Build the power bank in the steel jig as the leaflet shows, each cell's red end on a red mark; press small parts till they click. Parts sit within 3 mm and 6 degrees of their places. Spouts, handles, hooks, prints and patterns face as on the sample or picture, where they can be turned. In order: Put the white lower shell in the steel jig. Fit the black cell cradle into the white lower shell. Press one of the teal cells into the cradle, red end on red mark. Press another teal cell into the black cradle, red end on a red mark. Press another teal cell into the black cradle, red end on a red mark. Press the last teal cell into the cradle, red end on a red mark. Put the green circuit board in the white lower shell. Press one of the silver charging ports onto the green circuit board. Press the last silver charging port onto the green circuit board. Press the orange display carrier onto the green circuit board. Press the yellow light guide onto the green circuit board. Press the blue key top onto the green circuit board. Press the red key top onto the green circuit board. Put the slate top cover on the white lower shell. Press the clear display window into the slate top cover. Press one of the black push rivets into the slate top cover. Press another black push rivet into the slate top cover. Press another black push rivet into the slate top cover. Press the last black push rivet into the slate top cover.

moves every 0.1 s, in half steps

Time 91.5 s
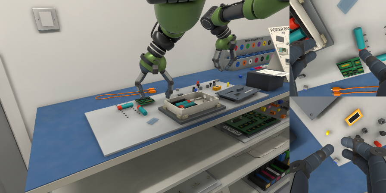C520 R590549462500600500400500498012t500485645i512514646m488514646e600475382 L502554403502600507401501512073t500546646i512455647m488455647e510478313

L458510505494600508500
L458522505495598507500
L458532505497598505500
L459534503495594504500
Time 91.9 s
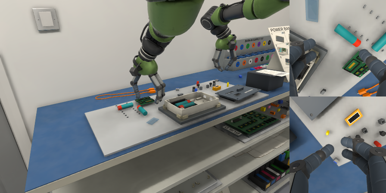C520 R590548462500600500400500498012t500485645i512514646m488514646e600475382 L496557404501600502422500563073t500546646i512455647m488455647e510478308

L462526505496588502500
L468514504498570503500
L476506503499552502500
L486500502
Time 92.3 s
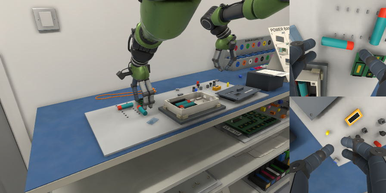C520 R590549462500600500400500498012t500485645i512514646m488514646e600475382 L490561405501600499456501590073t500546646i512455647m488455647e510478308

L493500500500514500500
hold
hold
hold
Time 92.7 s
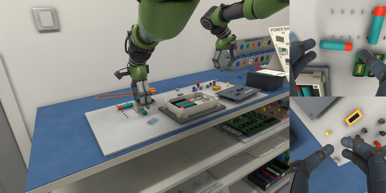C520 R590548462500600500400500498012t500485645i512514646m488514646e600475382 L489561405500600499461501592073t500546646i512455647m488455647e510478308

hold
L504506498
L505514496
L507524497
L504530498
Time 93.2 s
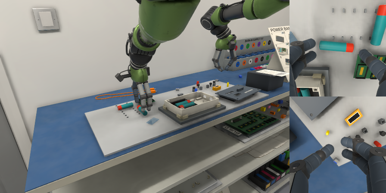C520 R590548462500600500400500498012t500485645i512514646m488514646e600475382 L490564405501600499461501592073t500546646i512455647m488455647e510478309

L503530500
L501528498
L501518498
hold
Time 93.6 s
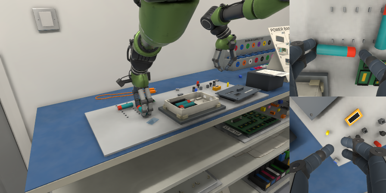C520 R590549462500600500400500498012t500485645i512514646m488514646e600475382 L490568405501600499461501592073t500546646i512455647m488455647e510478311

hold
Lt500496500i500504500m500504500
Li500505500m500505500
Lt500496500i500505500
Lt500495500i500505500m500505500
